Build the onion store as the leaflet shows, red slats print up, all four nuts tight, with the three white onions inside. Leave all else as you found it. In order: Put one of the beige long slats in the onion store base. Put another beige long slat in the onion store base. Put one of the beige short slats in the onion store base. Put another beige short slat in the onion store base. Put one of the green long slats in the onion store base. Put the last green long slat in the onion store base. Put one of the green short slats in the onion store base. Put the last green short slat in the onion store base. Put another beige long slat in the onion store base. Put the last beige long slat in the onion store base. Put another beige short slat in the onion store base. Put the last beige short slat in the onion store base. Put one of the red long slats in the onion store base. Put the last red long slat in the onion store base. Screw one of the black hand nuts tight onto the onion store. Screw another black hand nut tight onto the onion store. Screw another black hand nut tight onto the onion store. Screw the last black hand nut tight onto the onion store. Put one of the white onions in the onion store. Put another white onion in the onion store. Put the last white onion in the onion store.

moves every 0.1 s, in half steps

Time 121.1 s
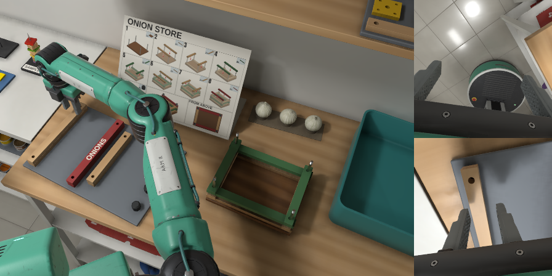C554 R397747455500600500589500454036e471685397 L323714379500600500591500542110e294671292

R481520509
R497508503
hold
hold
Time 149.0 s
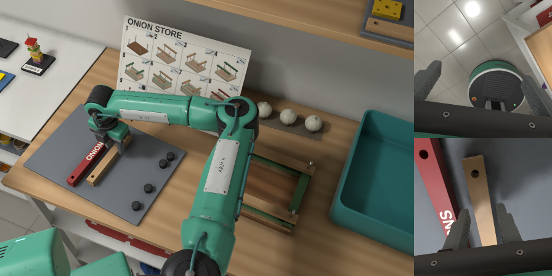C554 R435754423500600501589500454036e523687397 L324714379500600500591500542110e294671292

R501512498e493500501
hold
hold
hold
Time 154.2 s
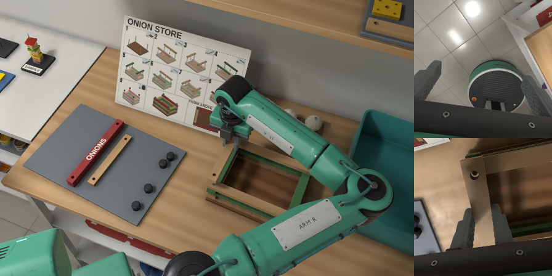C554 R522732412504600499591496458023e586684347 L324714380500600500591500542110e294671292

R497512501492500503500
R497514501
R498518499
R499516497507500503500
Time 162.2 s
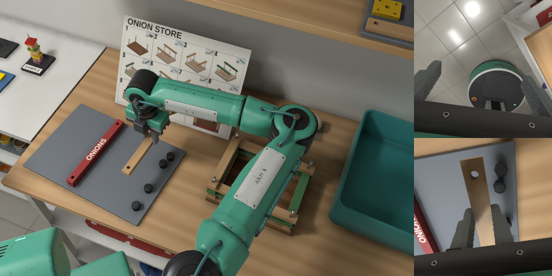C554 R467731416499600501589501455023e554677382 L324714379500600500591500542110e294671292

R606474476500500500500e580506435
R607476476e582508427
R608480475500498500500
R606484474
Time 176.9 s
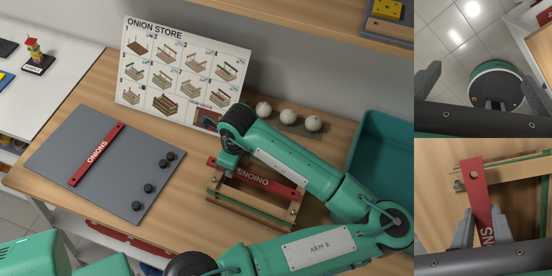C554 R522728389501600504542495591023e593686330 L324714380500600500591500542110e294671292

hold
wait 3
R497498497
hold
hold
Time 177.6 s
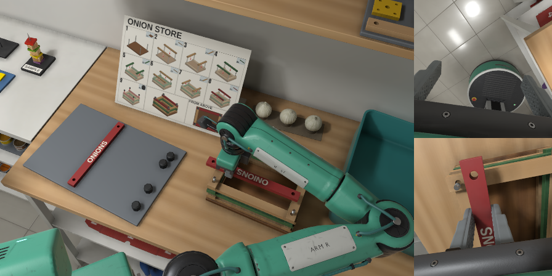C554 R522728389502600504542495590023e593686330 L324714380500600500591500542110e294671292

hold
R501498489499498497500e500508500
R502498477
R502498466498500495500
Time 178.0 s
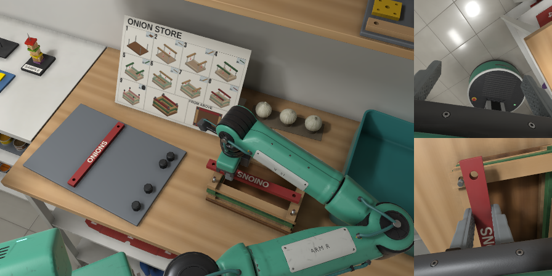C554 R522728386503600504542495591023e593687329 L324714380500600500591500542110e294671292

R503500460496502494500
R502500466
R501500478499500497500
R501504489
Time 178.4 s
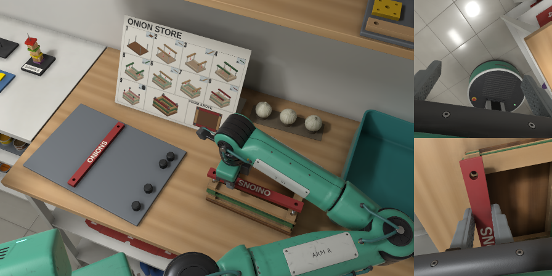C554 R523729381506600502542495591023e594688326 L324714379500600500591500542110e294671292

R500508496
R500512496
R499514497
R497514497497500497500
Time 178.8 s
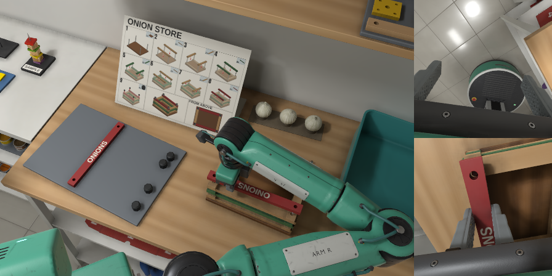C554 R523732381506600502542496591023e594687326 L324714380500600500591500542110e294671292

R497512497497500492500
R497516497
R497520497500500500500
R499516497497500507500
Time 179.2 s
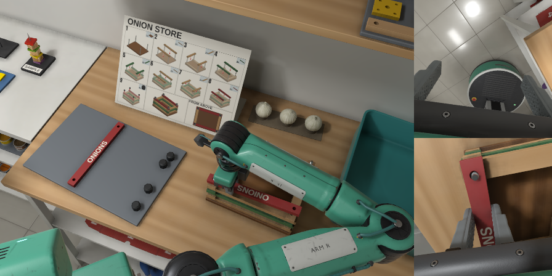C554 R523736381509600501542496591023e594687328 L324714380500600500591500541110e294671292

R501510498495500511500
hold
hold
hold
R501498498502500505500
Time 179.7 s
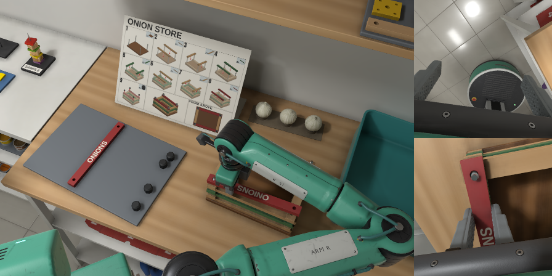C554 R522736381505600499542499591023e594687327 L324714379500600500591500542110e294671292

R501490498503500508500
R499480497504500511500
R499472497504500511500
R499466497
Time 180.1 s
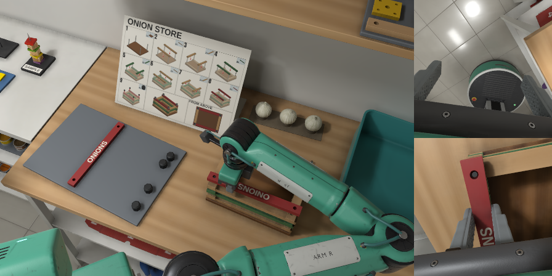C554 R523733381499600501542500591023e595688322 L324714380500600500591500542110e294671292

R498468499
R496478514503500499500
R495490531505500498500
R495496540506500496500
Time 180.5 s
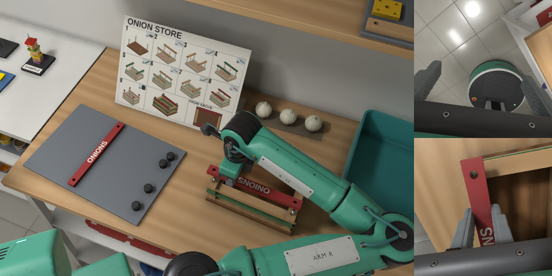C554 R522728384498600503542498591023e594687325 L324714379500600500591500542110e294671292

R496498538
R496496523503500497500
hold
hold
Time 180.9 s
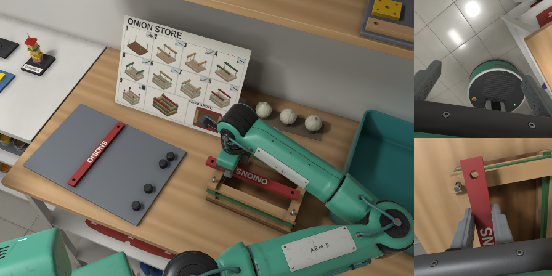C554 R521728389500600505542495591023e593686330 L324714380500600500591500542110e294671292

R502498496
R500498496
R501500487e500508496
R502500477
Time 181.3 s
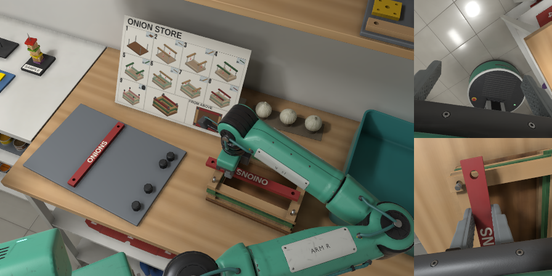C554 R522729389500600505542495591023e593687329 L324714380500600500591500542110e294671292

R504500467
R505502460
R503502464
R502500477
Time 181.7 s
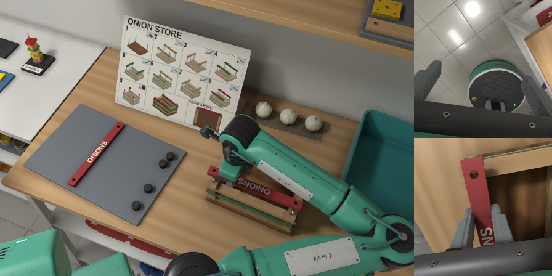C554 R523729382500600506542495591023e595688323 L324714379500600500591500542110e294671292

R501502489
R500508496
R499514497
R499516497
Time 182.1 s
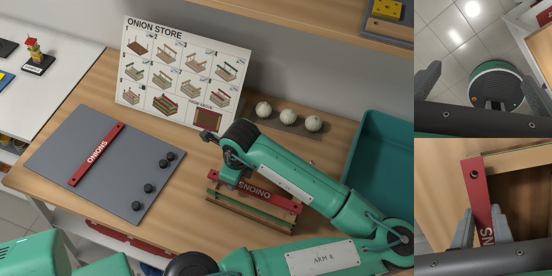C554 R523731381500600505542495591023e595688322 L324714380500600500591500542110e294671292

R499514497499500497500
R497512497498500495500
R497514497
R500518496498500499500
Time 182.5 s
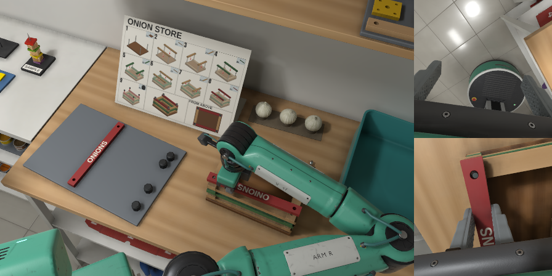C554 R522734381502600504542495591023e595687323 L324714379500600500591500542110e294671292

R500516496497500507500
R501510498495500511500
R501504498
hold
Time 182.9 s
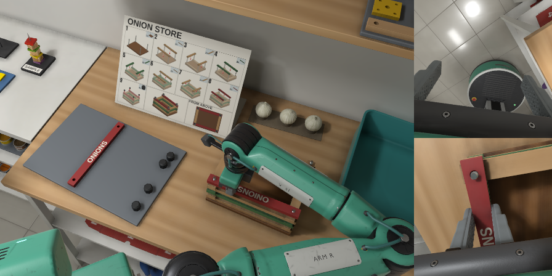C554 R523737381497600502542500591023e595687321 L324714379500600500591500542110e294671292

hold
R501500498498500499513
hold
hold
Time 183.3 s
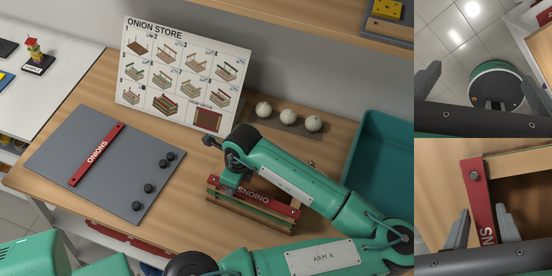C554 R523737381497600501542500591036e595687321 L324714380500600500591500542110e294671292

hold
R499496497
R499482497
R499466497e498506508
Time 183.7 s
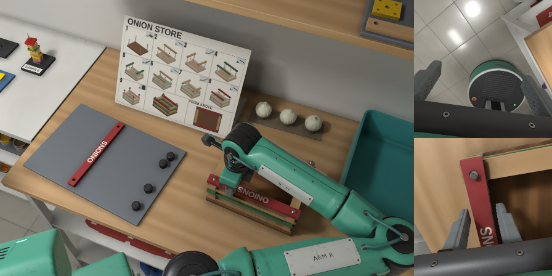C554 R523736381497600501542500591036e595687321 L324714380500600500591500542110e294671292

R493450501500504500500e495504520
R483446508501510498500e491500538
R461458522501518498500
R443480533498528499500
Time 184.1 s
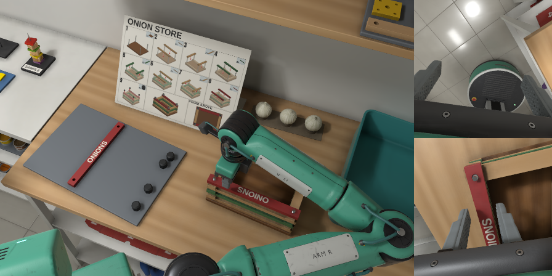C554 R519727383498600502548499588036e593687328 L324714379500600500591500542110e294671292

R425496545498538499500
R412506552500544500500
R407512554500544500500
R409516555500546500500
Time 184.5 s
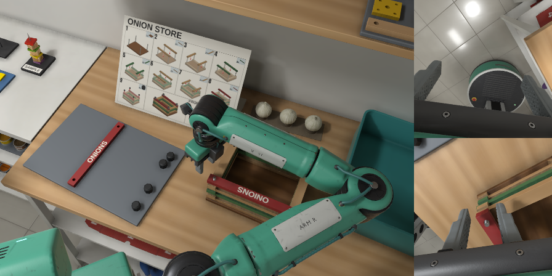C554 R502728394498600501571501570036e584683351 L324714380500600500591500542110e294671292

R410518553500546500500
R410522553500546500500e426486594
R410524553500546500500
R409522555503546499500
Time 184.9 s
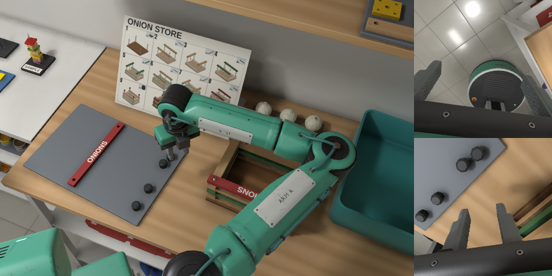C554 R483732406499600500590501543036e569681370 L324714380500600500591500542110e294670292

R410524553500544500500
R410524553500544500500
R412526554502544501500
R412526554503546499500e408498557
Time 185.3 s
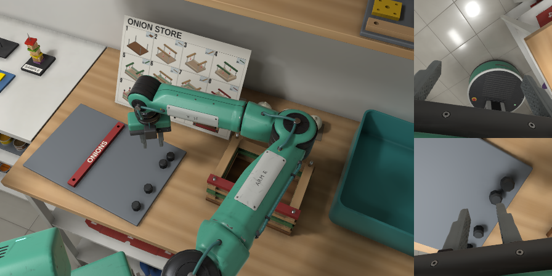C554 R464738418499600500599501512036e551682385 L324714380500600500591500542110e294670292

R412526554500546500500e403500553
R412524554500546500500
R412526554502544501500
R414528553503542499500
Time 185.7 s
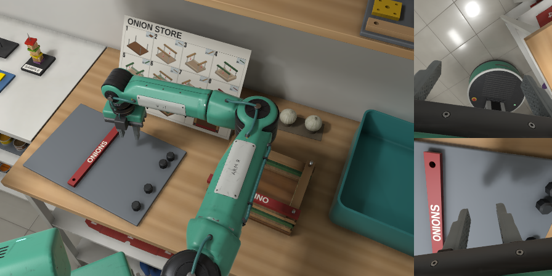C554 R447743428500600500598500483036e531682395 L324714380500600500591500542110e294671292

R420528549503540499500
R433530542502534501500
R454528528502524501500
R475524515502514501500
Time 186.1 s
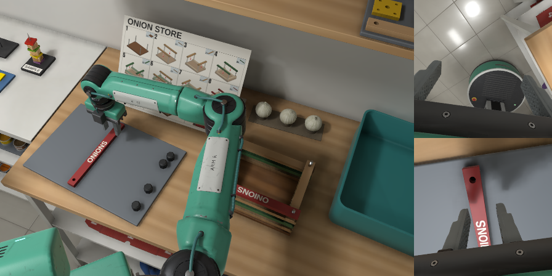C554 R431749438500600500590500457036e514686399 L324714380500600500591500542110e294671292

R493514506
R499504502500502500500
hold
hold
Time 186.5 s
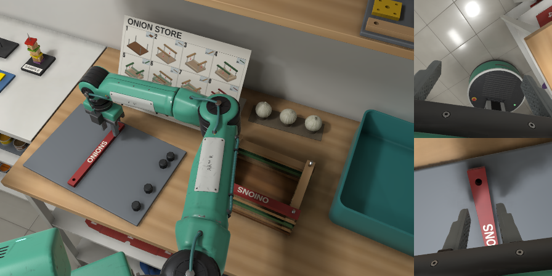C554 R429752439500600500588500453036e512687399 L324714379500600500591500542110e294671292

hold
hold
R503498497
R505498498
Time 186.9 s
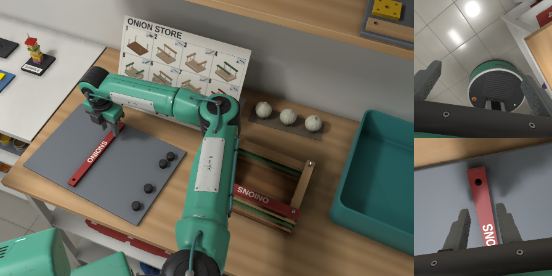C554 R429752439500600500588500453036e512687399 L324714379500600500591500542110e294671292

hold
hold
hold
R495506491
R492512483
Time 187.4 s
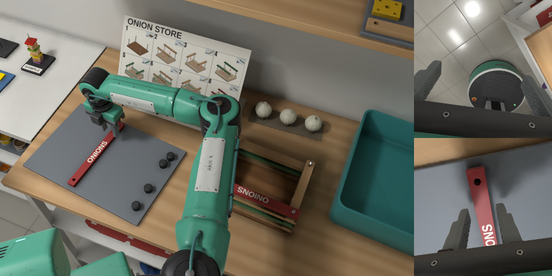C554 R429753439500600500588500453036e512687399 L324714379500600500591500542110e294671292

R491520481
R493522481
R497524488
R501520494
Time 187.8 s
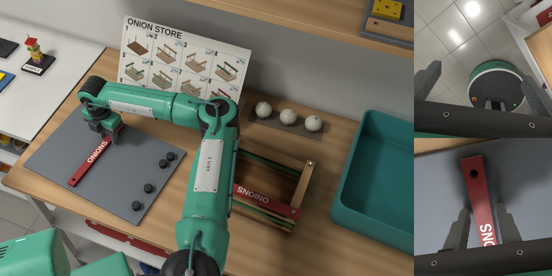C554 R427758435500600500588500453036e512689399 L324714379500600500591500542110e294671292

R501512498
hold
hold
hold
R503498499500498500464
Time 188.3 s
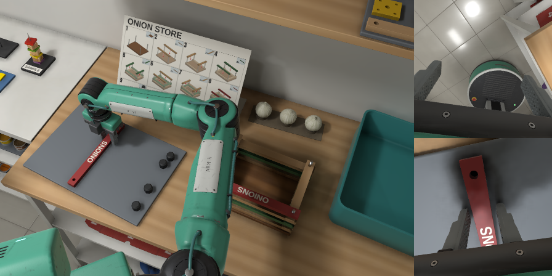C554 R427759435500600500589500453036e511690399 L324714379500600500591500542110e294671292

hold
hold
hold
R501490498
R501476498
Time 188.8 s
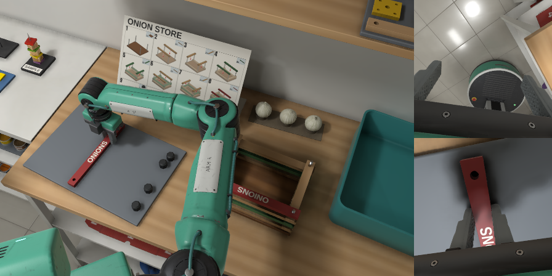C554 R427759436500600500589500454023e511690399 L324714379500600500591500542110e294671292

R503452497
R508430497500498500500
R525418494500490500500
R551422488499478502500
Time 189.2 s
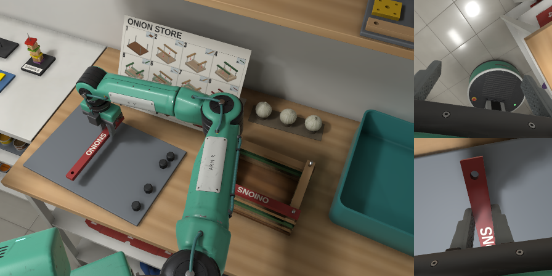C554 R429746435500600500590500457023e515684399 L324714379500600500591500542110e294671292

R576432484499468502500e569466483
R590442482497462501500
R597450480498458499500
R600458479498458499500
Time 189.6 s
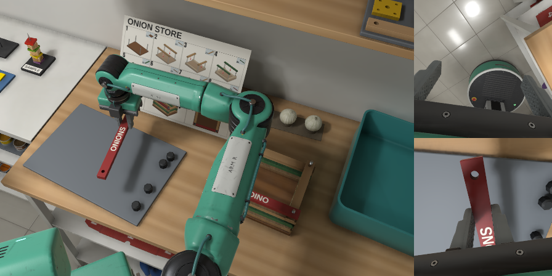C554 R447734432500600500598500482023e532679394 L324714379500600500591500542110e294671292

R602464478497456501500
R602470478497456501500
R604474479499454502500
R605478477499454502500
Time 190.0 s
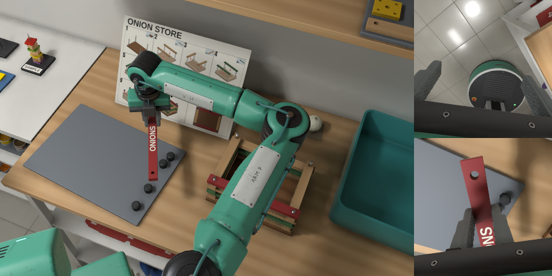C554 R465728428499600499600501510023e550678385 L324714379500600500591500542110e294671292

R605484477497454501500
R605488477498454499500
R605490477500454500500
R605492477499454502500
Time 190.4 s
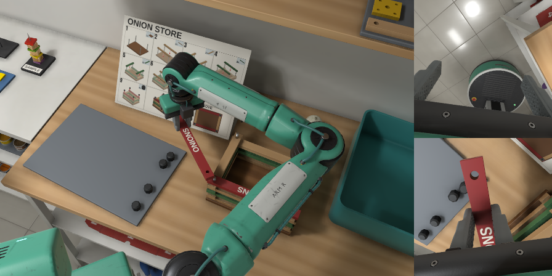C554 R490726424499600499589502546023e567680372 L324714380500600500591500542110e294671292

R607496478499454502500
R605498477499454502500
R605498477499454502500
R605500477500454500500
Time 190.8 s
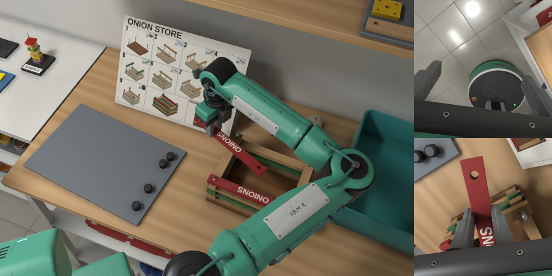C554 R513725419498600498569503573023e580683357 L324714380500600500591500542110e294671292

R598502479500456500500
R585502482500460500500
R566504486500470500500
R544510489498480499500
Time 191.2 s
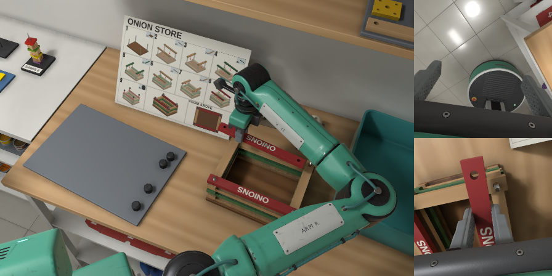C554 R531727416498600498546503589023e587684344 L324714379500600500591500542110e294671292

R523508493498490499500
R508502497500496500500
R501498498
hold
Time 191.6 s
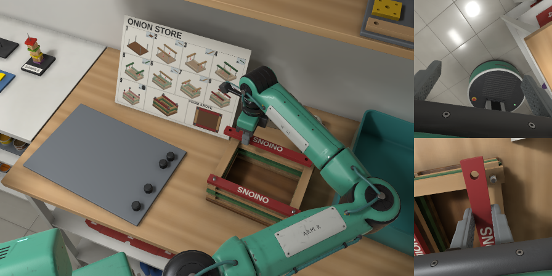C554 R534728415498600497542504591023e588685342 L324714380500600500591500542110e294671292

hold
hold
hold
R495496496
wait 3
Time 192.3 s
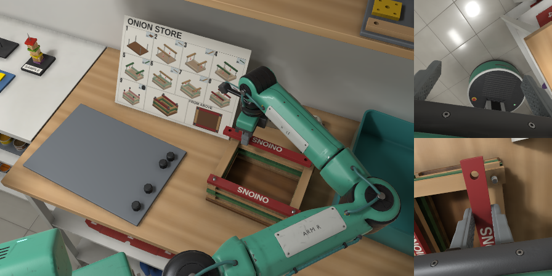C554 R534728415498600497542504591023e588685342 L324714380500600500591500542110e294671292

R506498501
R514500504
R521500507
R524500511500498500500
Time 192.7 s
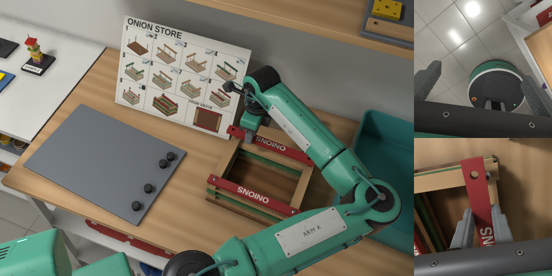C554 R537728417498600497542504591023e589685342 L324714380500600500591500542110e294671292

R520500509
R514500504
R505504498501500498500
R501508498
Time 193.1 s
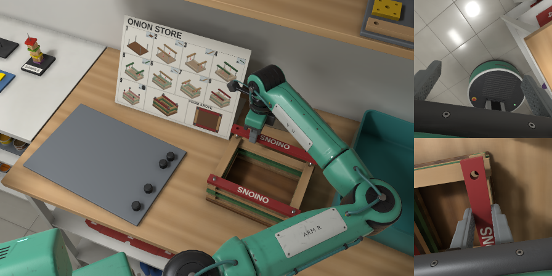C554 R540729418498600497541504591023e589685341 L324714380500600500591500542110e294671292

R499512497
R499514497
R498512499499500497500
R498514499496500494500
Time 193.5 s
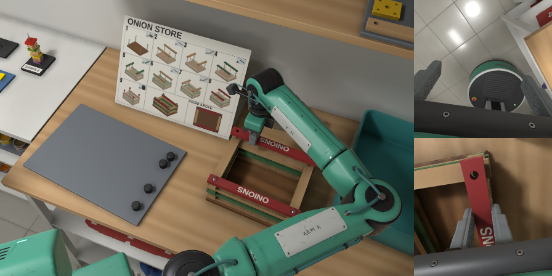C554 R540733418500600496541503591023e589685341 L324714379500600500591500542110e294671292

R496518500
R496520498501500498500
R495516496508500502500
R496508494512500503500
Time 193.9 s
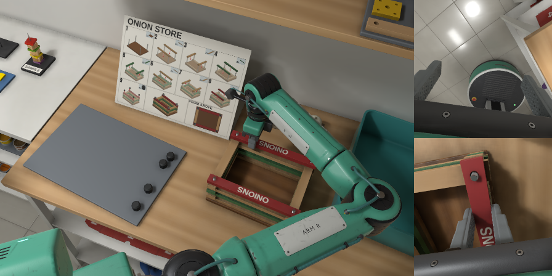C554 R540737418501600499541501591023e589685342 L324714380500600500591500541110e294671292

R497502497
hold
hold
hold
R495498496500498500513
